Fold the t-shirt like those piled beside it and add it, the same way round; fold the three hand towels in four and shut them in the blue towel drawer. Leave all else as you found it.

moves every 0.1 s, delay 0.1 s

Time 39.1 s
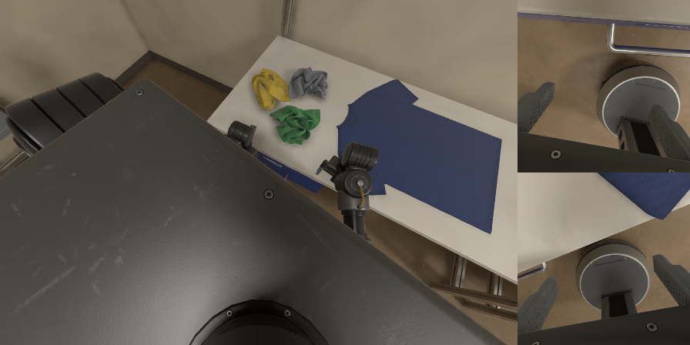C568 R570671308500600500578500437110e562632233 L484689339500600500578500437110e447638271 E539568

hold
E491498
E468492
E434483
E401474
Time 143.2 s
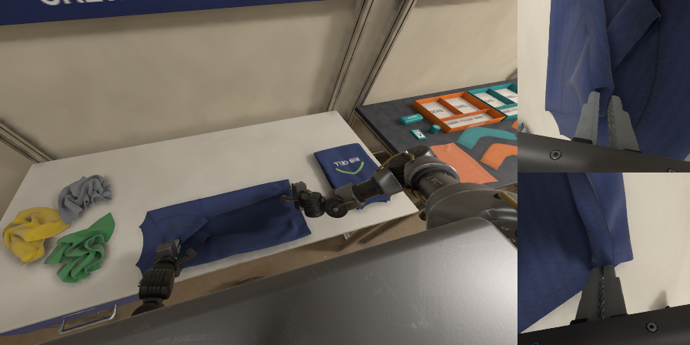C554 R537689360481571568481429568010e603597322 L420685298481571568519570432019e393631200 E486554

R499495502 L500496501
R499493502 L500493501
R500491500499500500500 L500491500500499499500
R502489493497500499500 L500488493499497497500
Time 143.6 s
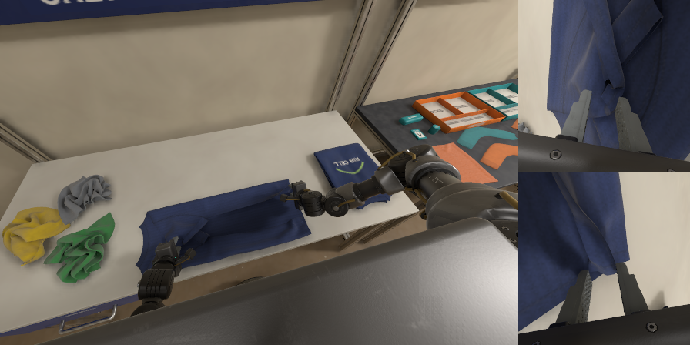C554 R537687360481571568481429568030e603596322 L420684298481571568519571432029e393631199 E486554

R504486487495500498500 L501486486498496496500
R505485483494500498500 L501485482498496495500
R504485484494500499500e511487500 L500486484498495495500
R501490487492500498500 L497489489496492493500
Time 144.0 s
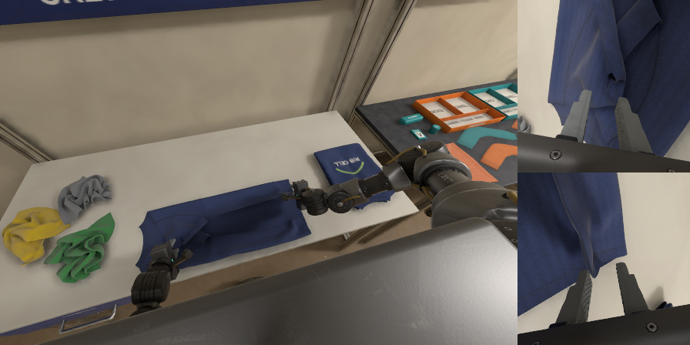C554 R538682356483575564480433572030e608592322 L421679294482573566525568431029e393630196 E486554

R499493490490500497500 L496492494494488491500
R497495492488500497500 L494495498493486490500
R495495491488500497500 L494495499494485489500
R492496490488500497500 L492496500494485489500
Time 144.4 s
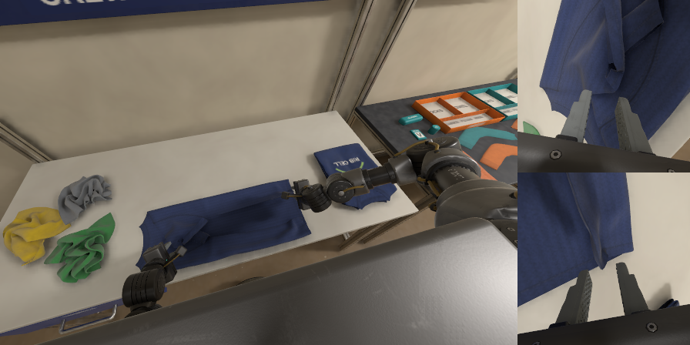C554 R538679352485582555478443579030e609588323 L419675291482579559542560432029e396632196 E486554

R489496489488500496500 L492496502494485489500
R486497490488501496500 L490496505493485489500e519510503
R483497491487501496500 L488497506493485489500e547518496
R482499490487500496500 L486498506493485489500e559520501
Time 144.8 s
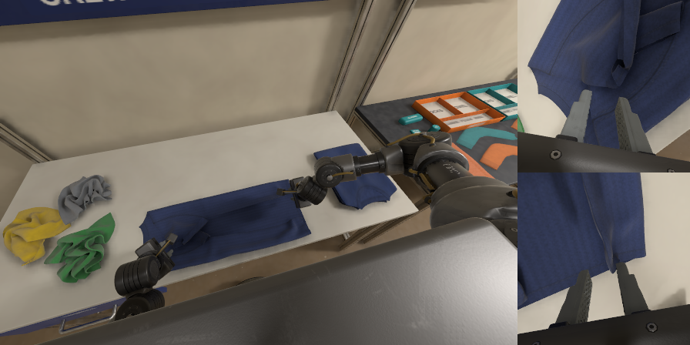C554 R534677348488590542476456587030e602587328 L416673292484586548563547438029e399634199 E486554

R481498489488500496500 L486499508493485489500e548517516
R479500489488500496500 L485499514494485490500e527511530
R477499491489500497500 L484500517494486490500e512507535
R483500494492500498500 L488501513496491493500
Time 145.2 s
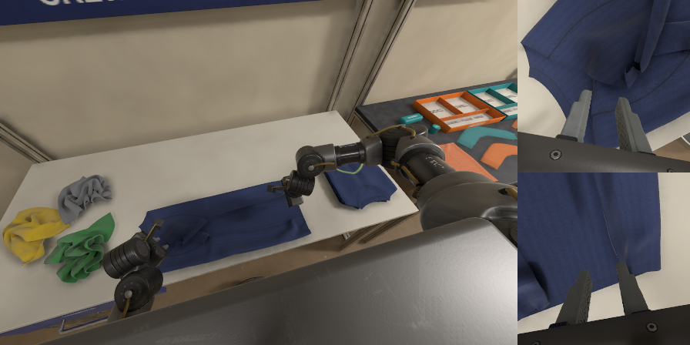C554 R527676344492596527474472592030e589587334 L411672295488592537580531449029e417640203 E486554

L495501505498496497500
hold
hold
hold
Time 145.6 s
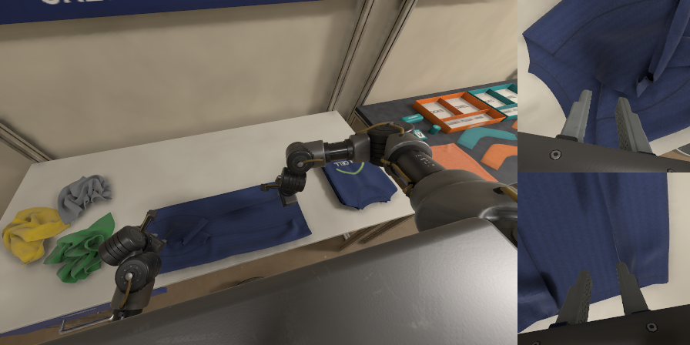C554 R523676342494598520474479594030e584587335 L409673297491594533586524455029e420642209 E486554

L499500501
hold
R499500501 L498500501
hold
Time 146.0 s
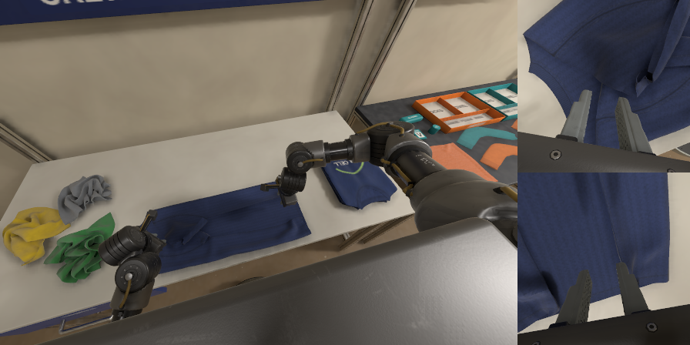C554 R523676342494598520474479594030e584587335 L408673298491594533586524455029e419641209 E486554

L500500500
hold
hold
hold
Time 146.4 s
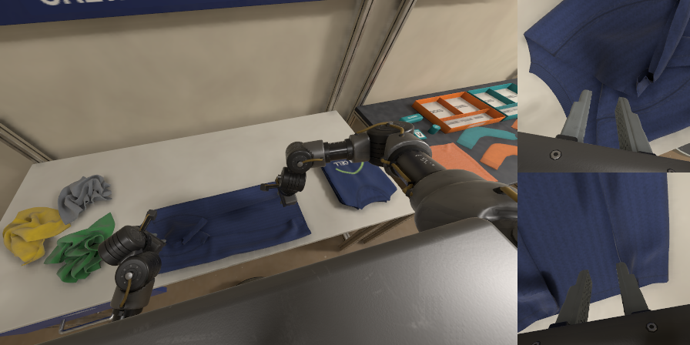C554 R523676342494598520474479594030e584587335 L408673298491594533586524455029e419642210 E486554

Le505501499
Le516502497
Le525503496
Le529503497
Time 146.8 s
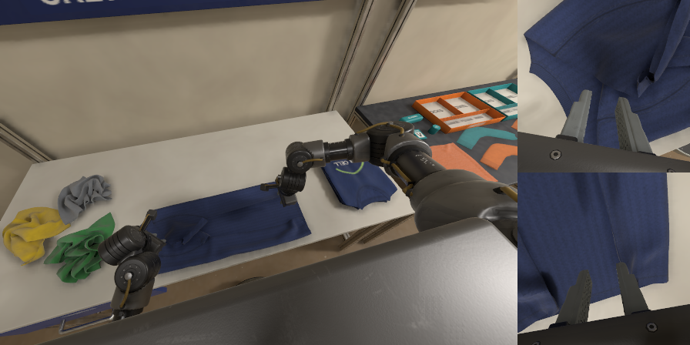C554 R523676342494598520474479594030e584586335 L408673298491594533586524455029e422642210 E486554

Le530502499
L500500500e530501501
Le529501503
Le528500505
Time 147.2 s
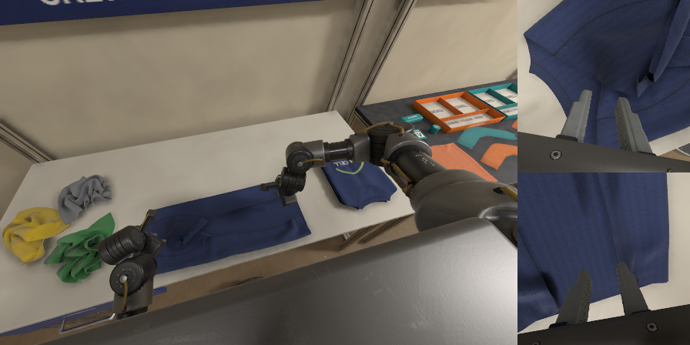C554 R523676342494598520474479594030e584586335 L408673298491594533586524455029e433643209 E486554

Le527500507
R499500500500500500470 L500500500500500500471e523499508
R496501498499499499500 L498501501500499500500e515500507
R491501496499497499500 L495502502500498499500e508500507
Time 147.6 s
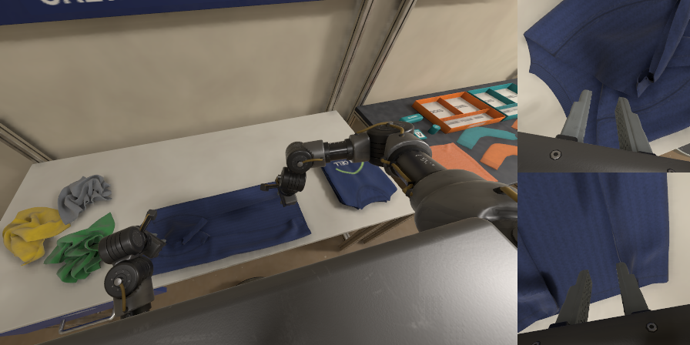C554 R523676342494598520474479594026e584587335 L408673298491594533586524455029e443643212 E486554

R484502493498493498500 L490505503501497499500e505500508
R478504490498490498500 L486508504501496498500
R474507488497488497500 L484511504501494498500
R473509487497487497500 L484513505500493498500
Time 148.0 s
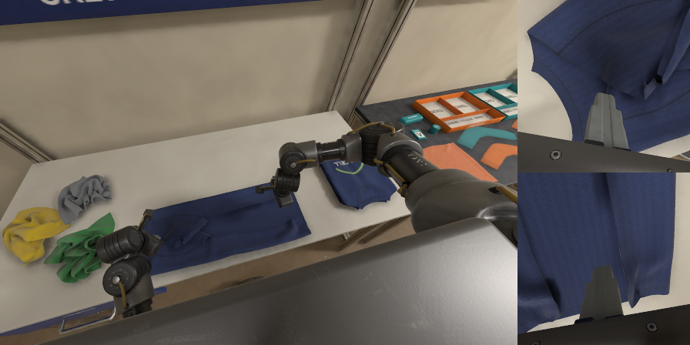C554 R518677340495598518466482592000e578587336 L405674299491594533588523458000e447643215 E486554

R476511488497487497500 L485514505500493498500
R480512489497487497500e474504500 L486516504500494498500
R484513491497488497500 L489517503501494498500
R489514493497490498500 L492517504501496499500
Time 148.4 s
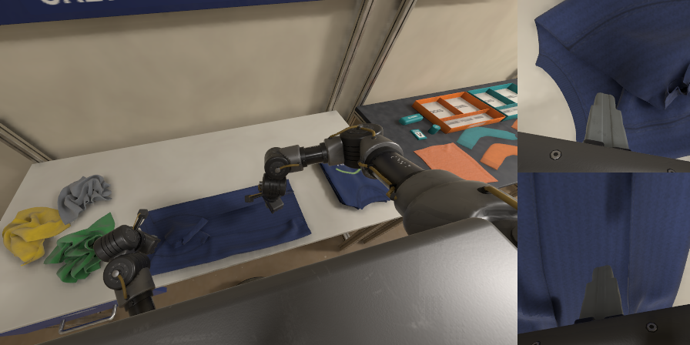C554 R508681335496599513450487586000e567590336 L399680301491594533592520466000e448643220 E486554

R492517494 L493518503
R495520495 L494519503500499500500
R495520495 L496519502
R497518497 L497517502
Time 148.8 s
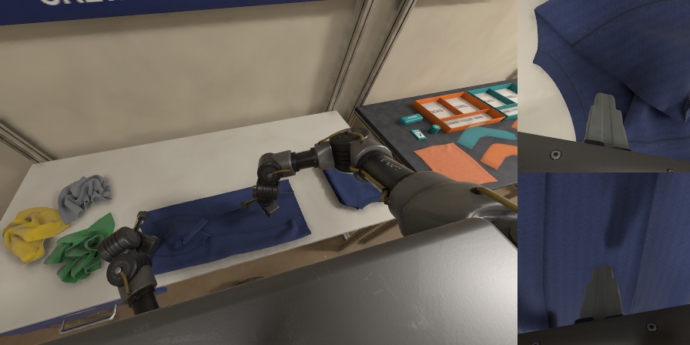C554 R504688333497600510442491581000e561593335 L396687302491594533593519470000e449642223 E486554

R499513498 L498512501
R500509499 L499507500
L500503500
hold
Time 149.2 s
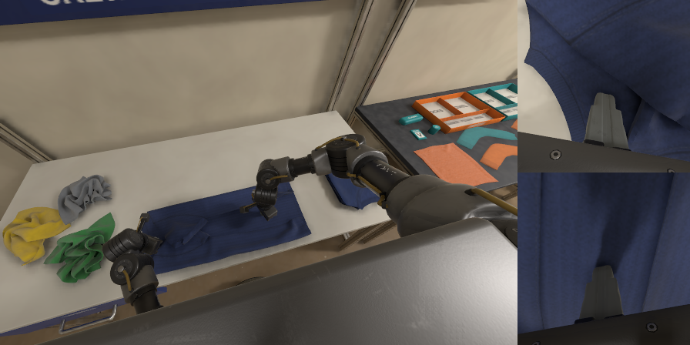C554 R504693332497599510442490581000e560596333 L395693303491594533593519470000e449642224 E486554

hold
hold
Le494502495
hold
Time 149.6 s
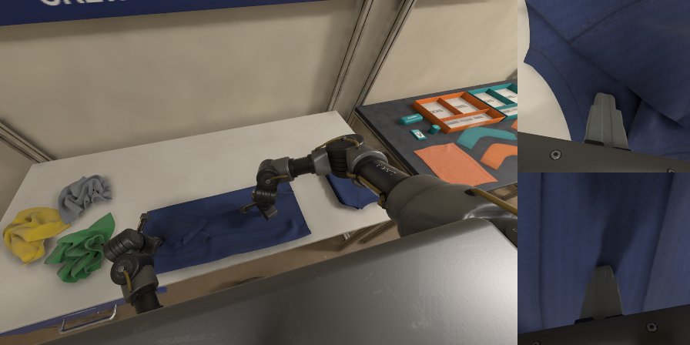C554 R504693332497599510442490581000e560597333 L395693303491594533593520470000e449642224 E486554

Le491502493
hold
hold
hold
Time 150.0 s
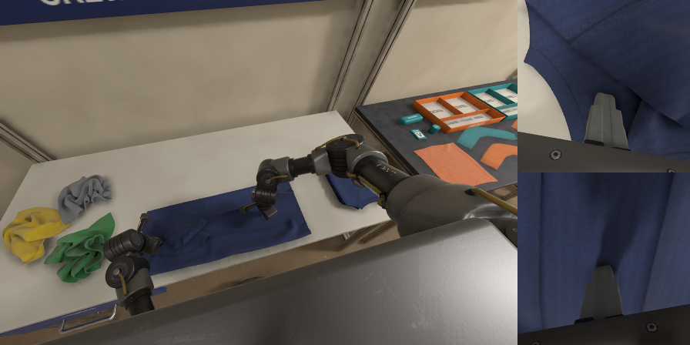C554 R504693332497599510442490581000e560596333 L395692303491594533593520470000e446643222 E486554

B502500500
B510500500
B524500500
B539500500
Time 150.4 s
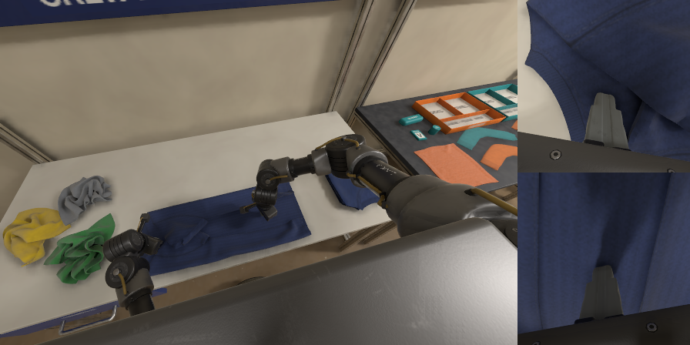C554 R503693333497599510442490581000e560597334 L395692304491594534593520470000e446643223 E486554

B551500500
B558500500
B561500500
B559500500
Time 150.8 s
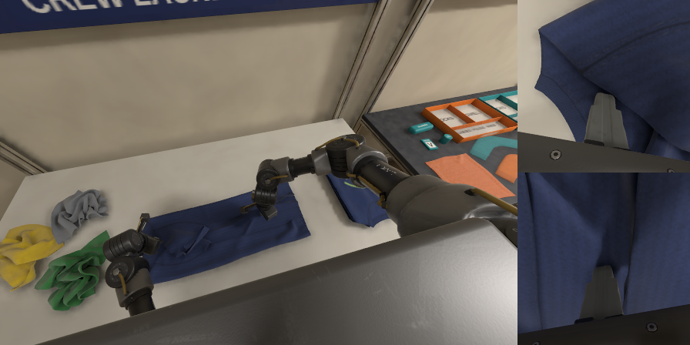C554 R504693332497599510442490581000e561597330 L395692303491594533593520470000e447643219 E486554

B552500500
B541500500
B527500500
B512500500
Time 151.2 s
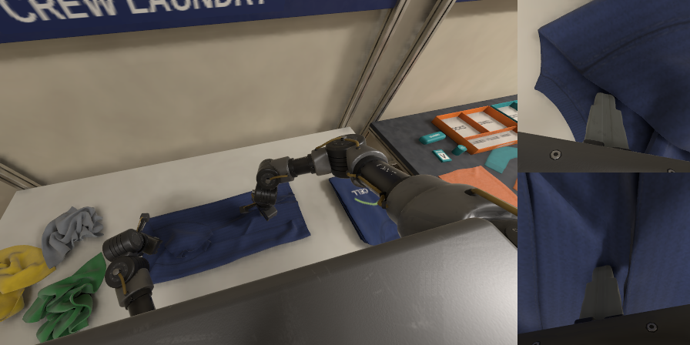C554 R504693331497600509442491581000e561596331 L395692302491594533593519470000e446643220 E486554

hold
hold
hold
hold
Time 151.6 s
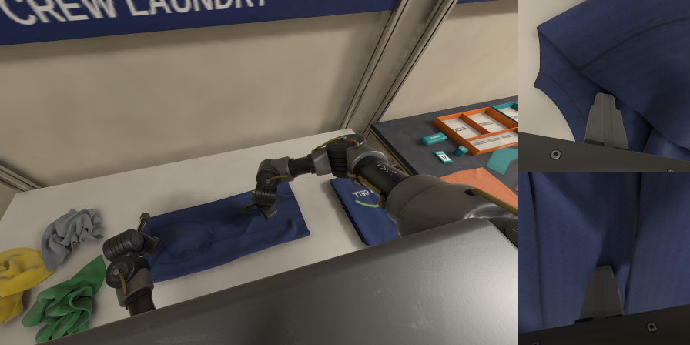C554 R503693333497599510442490581000e560597334 L395692303491594533593520470000e446643223 E486554

hold
hold
hold
R501500499500501500500 L500500502500501500500
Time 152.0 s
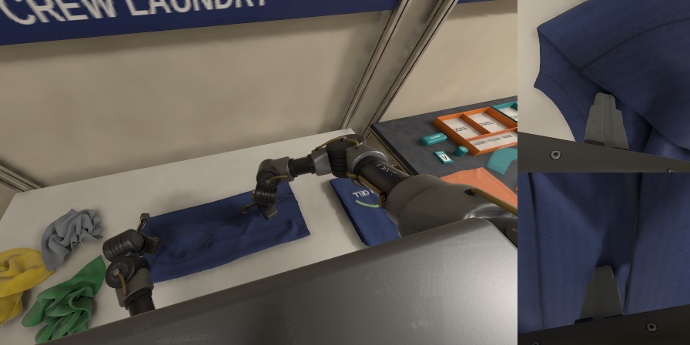C554 R504693332497599510442490581000e560596334 L395692303491594533593520470000e446643222 E486554

R502500497500502500500 L500500505500502501500
R503501494500504501500 L500501510500504502500
R505501491500505501500 L499501513499505502500
R507501487500508502500 L500501518499507503500
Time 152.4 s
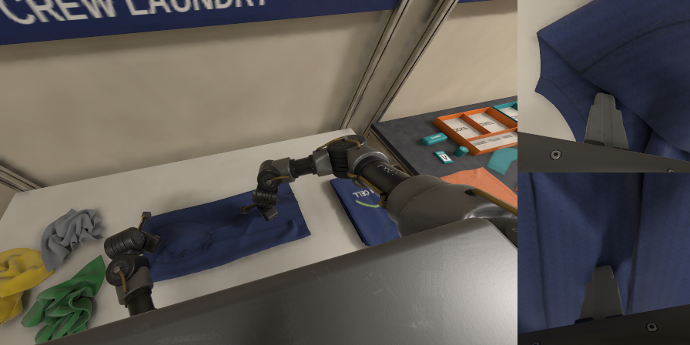C554 R504693330497599510445490583000e561597333 L395692305491594534592521467000e444643222 E486554

R508501484499510502500 L501501522500509503500
R508501483499511502500 L502501525500511504500
R508501482499511502500 L503502527500511504500
R507501482499511502500 L504502527500511504500
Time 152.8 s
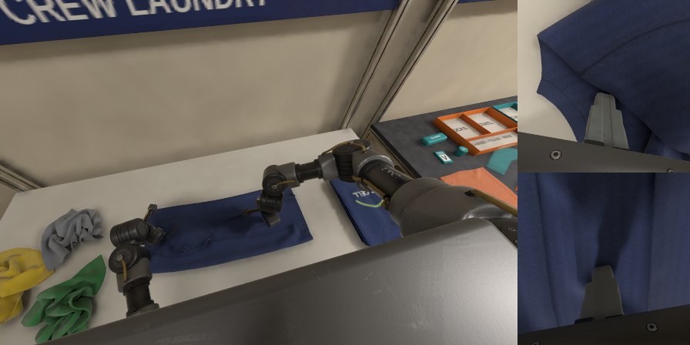C554 R507693325495599510457489589000e565599331 L395692314491594534586525456000e438643226 E486554

R506501482499511503500 L505502526500510504500
R505501482499511503500 L506502526500511504500
R505501482498511502500 L507502526500511504500
R504501481498511502500 L508502527500511504500
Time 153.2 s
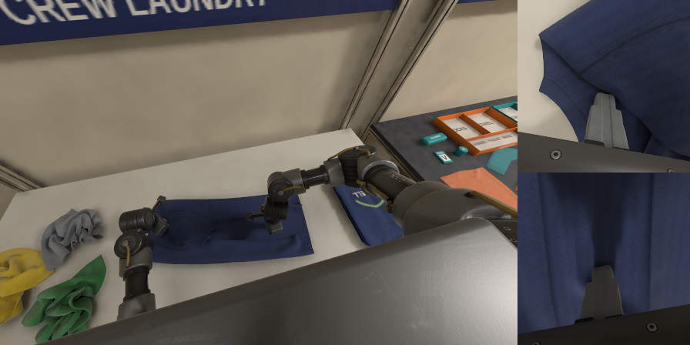C554 R509693318493599510471489595000e570602329 L397692324490593535577529444000e431642231 E486554

R504501481498511502500 L509502526500510504500
R503501481499511503500 L510502526500510504500
R503501482498511502500 L512502526500511504500
R502501482498511502500 L512502525500511504500
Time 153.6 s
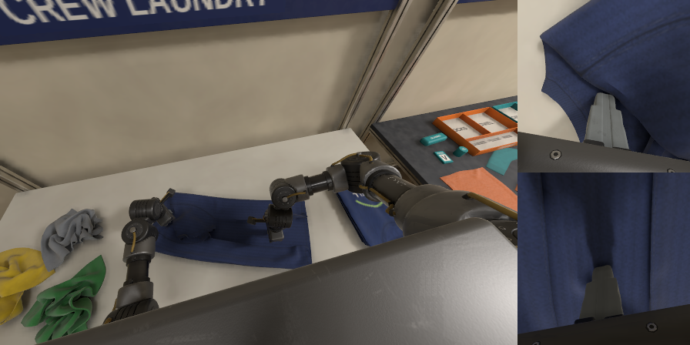C554 R511693311491599509485490598000e572606326 L401692334490593536567533434000e425641238 E486554

R501501482498511502500e502506495 L513502525500511504500
R500501481499511503500 L514502525500511504500
R499501482498511503500 L515502525500511504500
R499501482498511502500 L516502523500510504500
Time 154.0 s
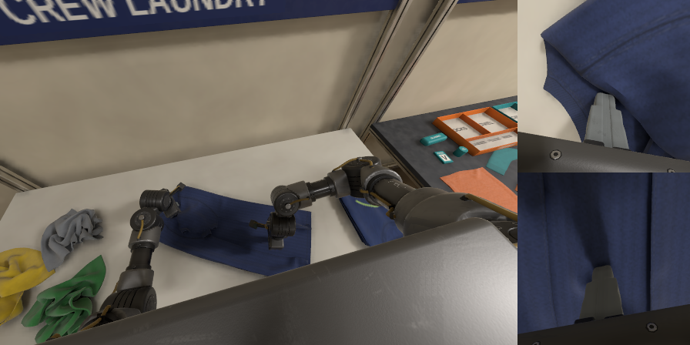C554 R511693304489599508500492600000e574608324 L406692343490592537555536425000e422639245 E486554

R498501483498511502500 L517502522500510504500
R498500486499509502500 L515502519500509504500
R498501489499507502500 L512503516500507503500
R499501492499505501500 L509503511500505502500
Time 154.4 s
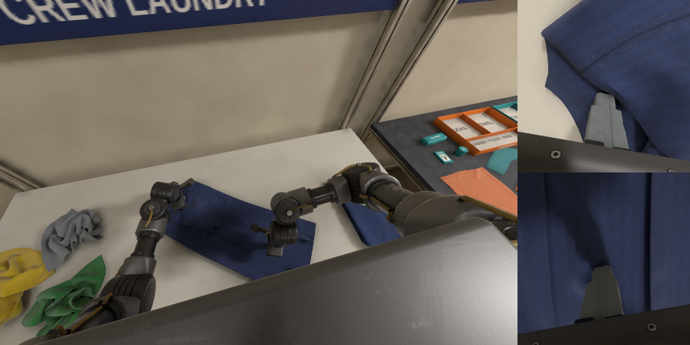C554 R511693298488599508513494599000e574612321 L412692351489592538543539419000e420636252 E486554

R499501494499504501500 L507503507
R499501497499502500500 L504503503499502500500
hold
hold
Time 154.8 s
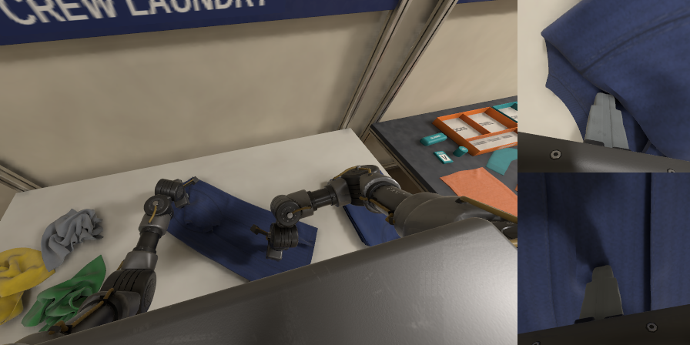C554 R510693296487599507518495598000e574613320 L413692353489592538539539417000e420635255 E486554

hold
R500500499 L502503501
R499501497500501501500 L504503503500501500500
R499501493499503501500 L507503505500503501500
R499501490499505501500 L510503507500505502500
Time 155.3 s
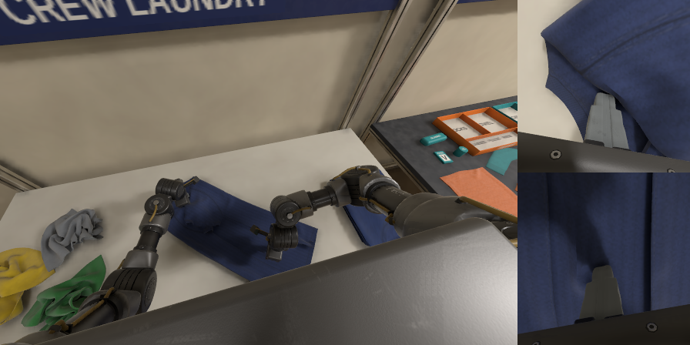C554 R510693295487599507519495598000e574613320 L414692354489592538538539417000e420635256 E486554

R498501487499507501500 L514503509500507503500
R497500485498509502500 L517503512500508503500
R496500485498510502500 L520503515499509504500
R495501486498510502500 L521503516499509504500
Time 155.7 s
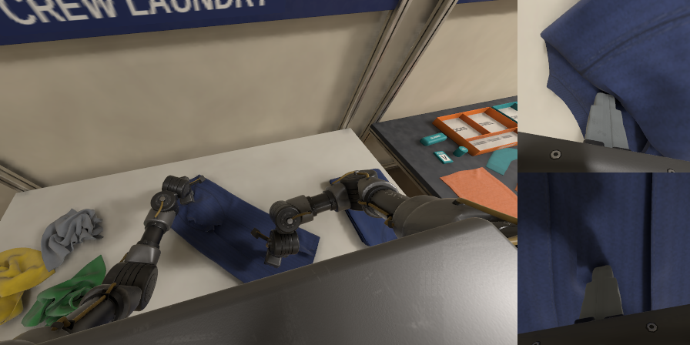C554 R510693290486599507528498596000e573615318 L420692358489591540529541414000e420633259 E486554

R494501487498510502500 L522503516499510504500
R494501487498510502500 L522503516499510504500
R493500487498509502500 L523503515500510504500
R493500487498509502500e492505495 L523503514500509504500
